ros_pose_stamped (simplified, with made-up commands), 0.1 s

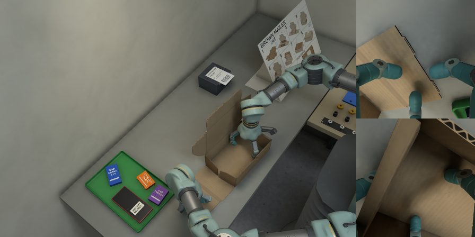R 511 -56 18, 0 -1 -100, 13 99 -1, 92, tips 0 -54 147, 47 25 147, -47 27 146. L 555 271 14, -4 -22 -97, 14 97 -22, 41, tips 0 29 133, 24 -14 133, -24 -14 132. Base. Camera 189 717 1208, 42 -47 -77, -80 -59 -8
right_pose: {position: {x: 0.5109, y: -0.0556, z: 0.0179}, orientation: {x: -0.067, y: -0.998, z: 0.007, w: 0.001}}
right_gripper: {position: 0.0920}
right_thumb: {thumb_x: 0.0000, thumb_y: -0.0543, thumb_z: 0.1467}
right_index: {index_x: 0.0472, index_y: 0.0251, index_z: 0.1466}
right_middle: {middle_x: -0.0471, middle_y: 0.0270, middle_z: 0.1465}
left_pose: {position: {x: 0.5548, y: 0.2715, z: 0.0140}, orientation: {x: -0.070, y: -0.991, z: 0.112, w: 0.010}}
left_gripper: {position: 0.0405}
left_thumb: {thumb_x: 0.0000, thumb_y: 0.0286, thumb_z: 0.1327}
left_index: {index_x: 0.0243, index_y: -0.0139, index_z: 0.1328}
left_middle: {middle_x: -0.0243, middle_y: -0.0142, middle_z: 0.1325}
base: {forward: 0.0000, left: 0.0000, turn_left: 0.000}

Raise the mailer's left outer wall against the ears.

right_pose: {position: {x: 0.5095, y: -0.0570, z: 0.0063}, orientation: {x: -0.069, y: -0.997, z: 0.020, w: 0.004}}
right_gripper: {position: 0.0914}
right_thumb: {thumb_x: 0.0000, thumb_y: -0.0528, thumb_z: 0.1467}
right_index: {index_x: 0.0453, index_y: 0.0316, index_z: 0.1479}
right_middle: {middle_x: -0.0456, middle_y: 0.0262, middle_z: 0.1476}
left_pose: {position: {x: 0.5548, y: 0.2698, z: -0.0005}, orientation: {x: -0.068, y: -0.992, z: 0.110, w: 0.008}}
left_gripper: {position: 0.0403}
left_thumb: {thumb_x: 0.0000, thumb_y: 0.0283, thumb_z: 0.1320}
left_index: {index_x: 0.0245, index_y: -0.0143, index_z: 0.1328}
left_middle: {middle_x: -0.0244, middle_y: -0.0144, middle_z: 0.1325}
